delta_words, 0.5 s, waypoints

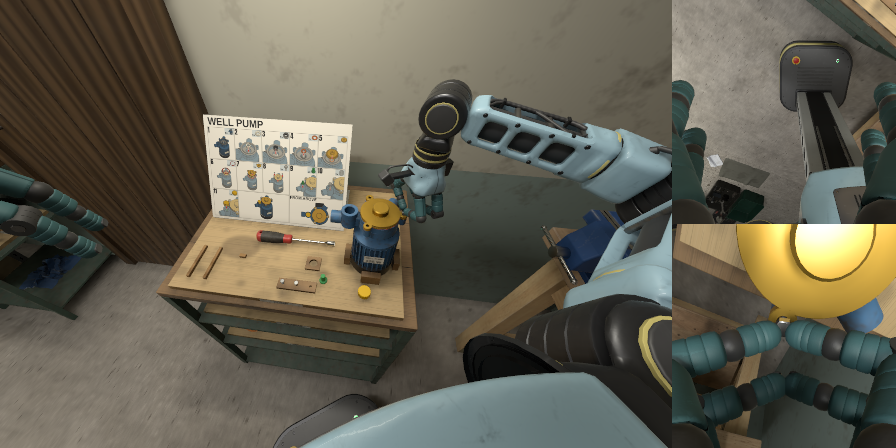R 164 380 366, 0 100 0, -30 0 95, 2, tips 19 -9 109, 19 9 109, -19 7 108, -19 -6 108. L -305 186 124, 0 100 0, 91 0 41, 112, tips 19 66 131, 19 -66 131, -19 -66 131, -19 66 131. Base. Head -24 49. Camera 1391, 0 75 66, 100 0 0

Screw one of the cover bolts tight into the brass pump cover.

R left 7 down 1 near 21 cw 70 close 2t500505497i500491493m500494496r500507495 L right 0 B500500500
